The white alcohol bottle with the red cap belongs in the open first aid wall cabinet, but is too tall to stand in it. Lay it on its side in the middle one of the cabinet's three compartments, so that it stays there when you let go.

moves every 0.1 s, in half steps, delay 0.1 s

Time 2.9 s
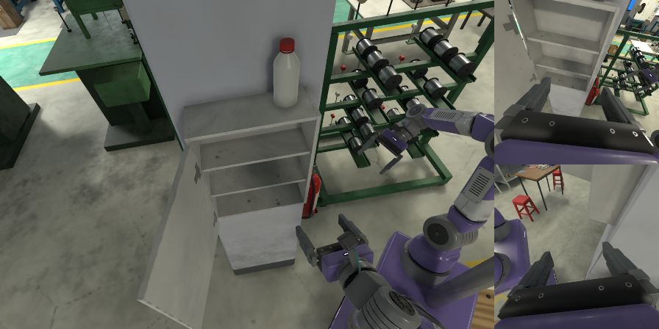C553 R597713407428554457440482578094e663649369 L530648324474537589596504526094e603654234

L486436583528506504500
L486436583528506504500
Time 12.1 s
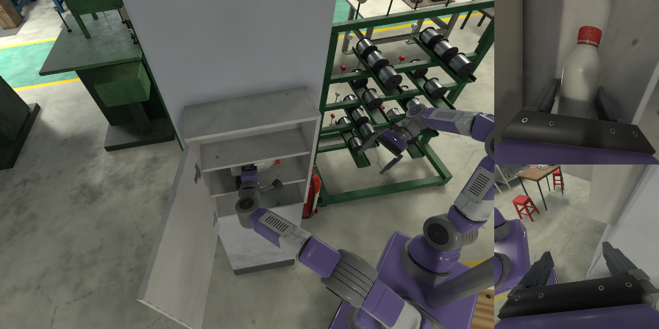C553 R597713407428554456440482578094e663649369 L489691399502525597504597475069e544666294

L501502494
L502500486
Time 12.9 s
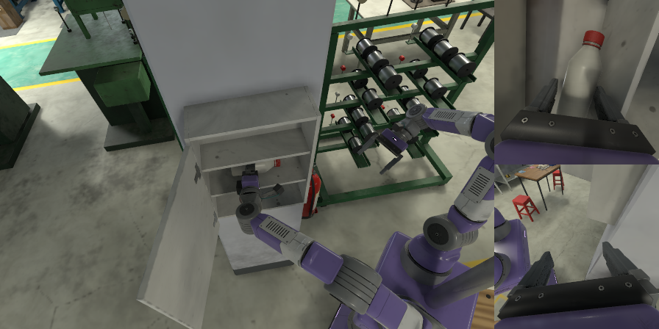C553 R597713407428554456440482578094e663649369 L490691394502525597504597475069e545663290

L503500476
L504498472
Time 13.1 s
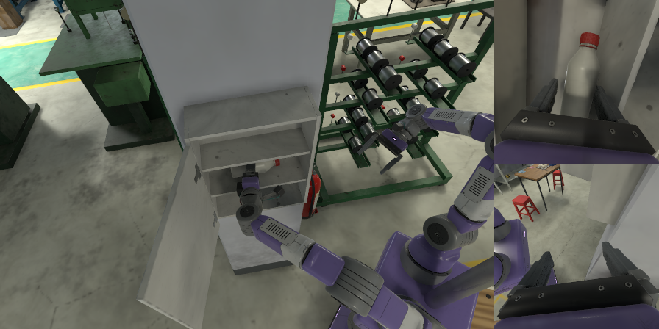C553 R597713407428554456440482578094e663649369 L490691392502525597504597475069e546662288

L505492464
L506486460
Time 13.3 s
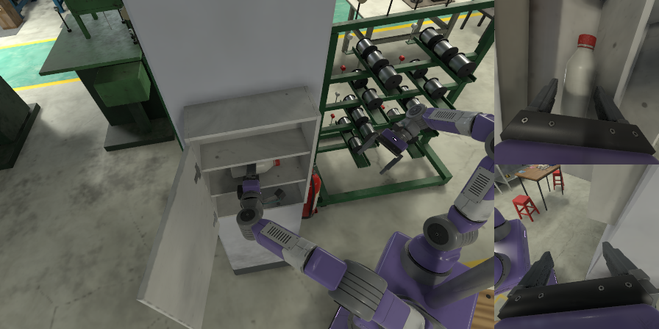C553 R597713407428554456440482578094e663649369 L491691388502525597504597475069e547661285

L506484460
L505486466
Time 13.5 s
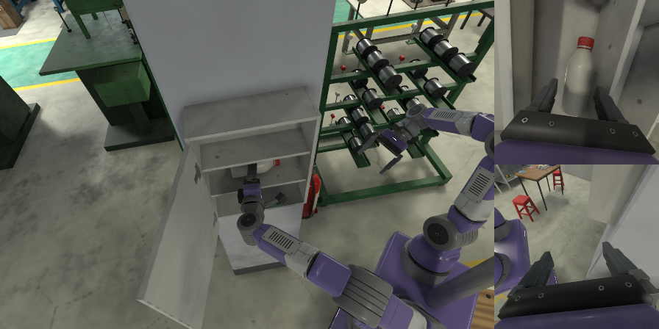C553 R597713407428554456440482578094e663649369 L491689384502525597504597475069e549659282

L502492482
hold
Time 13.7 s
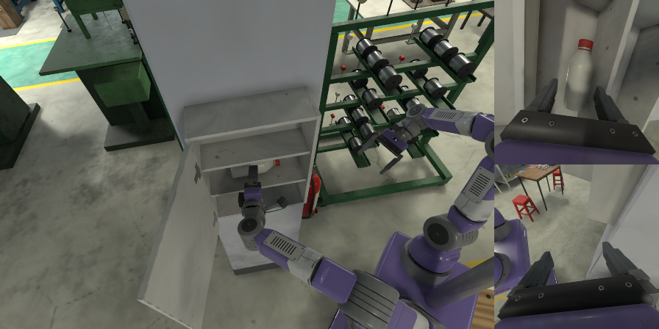C553 R597713407428554456440482578094e663649369 L492688380502525597504597475069e550658280

hold
hold
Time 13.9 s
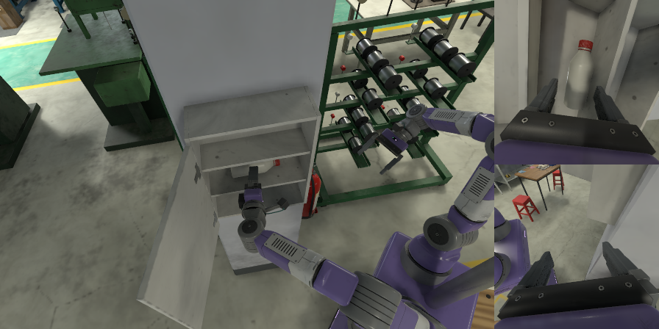C553 R597713407428554456440482578094e663649369 L492688380502525597504597475069e550658280

hold
L504496472500500500525
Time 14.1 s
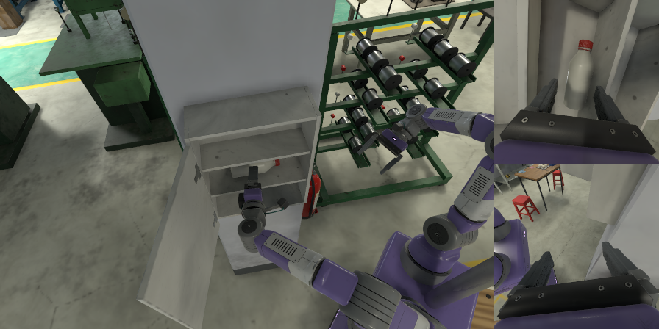C553 R597713407428554456440482578094e663649369 L492688380502525597504597475069e550658280

L507494447
L510490427
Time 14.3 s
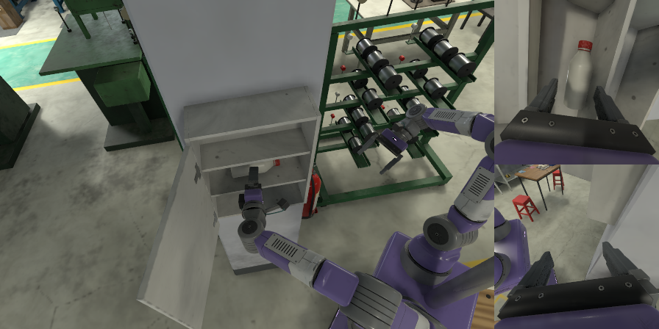C553 R597714407428554456440482578094e663649369 L492687377502525597504597475069e552657276

L511490423
L509492433
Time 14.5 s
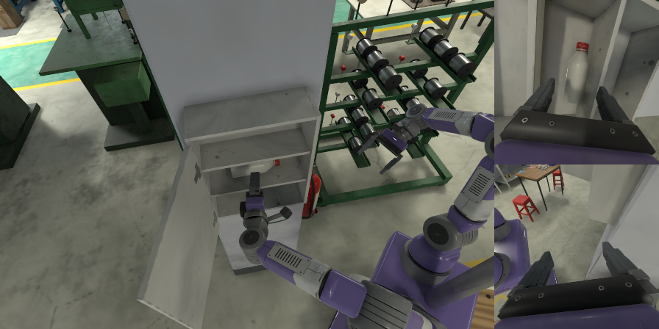C553 R597713407428554456440482578094e663649369 L494686368502525597504597475093e555655271

L507496452
L503498476
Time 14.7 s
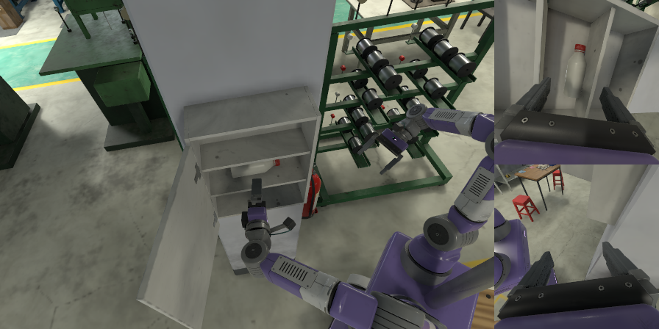C553 R597713407428554456440482578094e663649369 L495685361502525597504597475094e558653267

hold
L500500500
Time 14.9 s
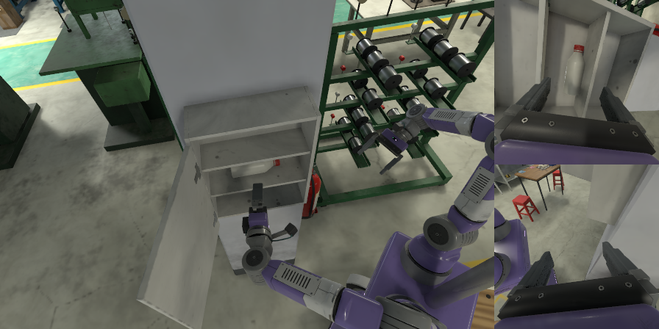C553 R597713407428554456440482578094e663649369 L495685359502525597504597475094e558653267

hold
hold
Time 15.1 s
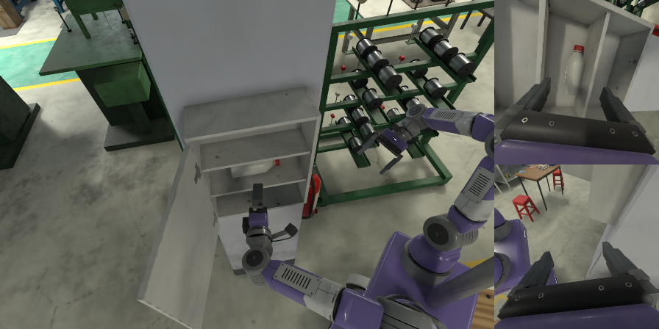C553 R597713407428554456440482578094e663649369 L495685359502525597504597475094e558653267

hold
hold
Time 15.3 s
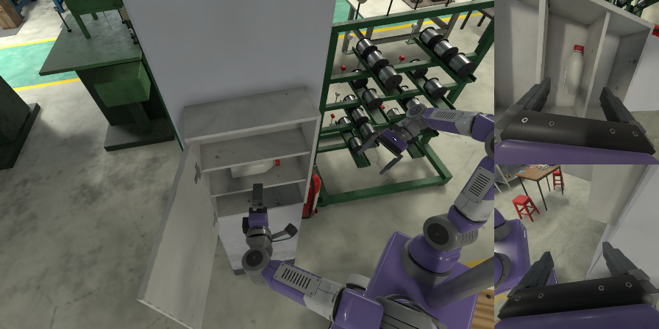C553 R597713407428554456440482578094e663649369 L495685359502525597504597475094e558653267

hold
hold
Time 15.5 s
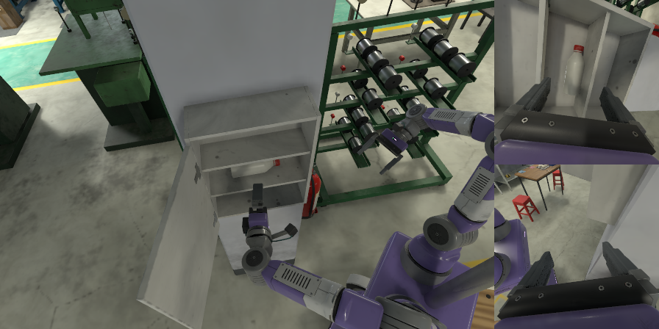C553 R597713407428554456440482578094e663649369 L495685359502525597504597475094e558653267

hold
hold
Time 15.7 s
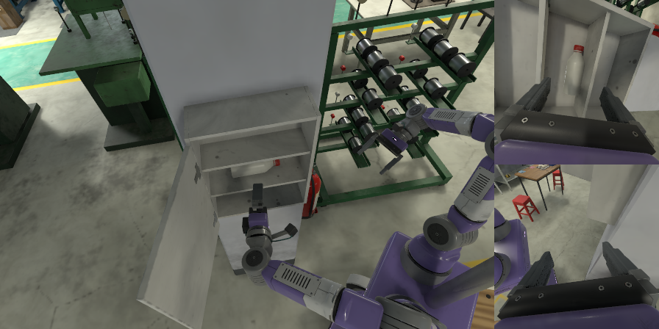C553 R597713407428554456440482578094e663649369 L495685359502525597504597475094e558653267

done
